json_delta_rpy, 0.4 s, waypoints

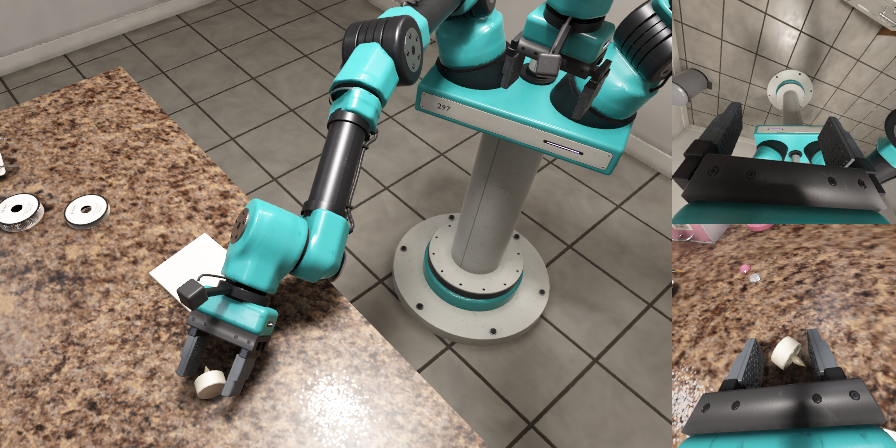R 1022 -148 36, 85 9 -51, 10 -99 0, 55. L 525 77 241, 0 0 -100, -18 -98 0, 94. Camera 1206 132 680, -57 -32 -76, -50 87 1

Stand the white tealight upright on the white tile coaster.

{"right": {"position": {"x": 9.7, "y": 1.0, "z": -10.9}, "rotation": {"roll": 0.2, "pitch": -2.7, "yaw": 0.0}, "grip": 0.51}, "left": {"position": {"x": 0.0, "y": 0.1, "z": 0.0}}}
